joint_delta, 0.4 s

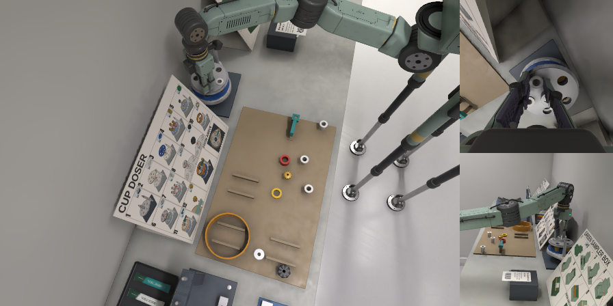R joints 6 101 -82 52 94 -103 -11, 848 225 136, 0 1 -100, 84 -54 0, 24. Torso joints 605. Base. Camera 537 753 961, 17 -35 -92, -95 -29 -7

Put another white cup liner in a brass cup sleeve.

R502496500504498503502490 B500500500
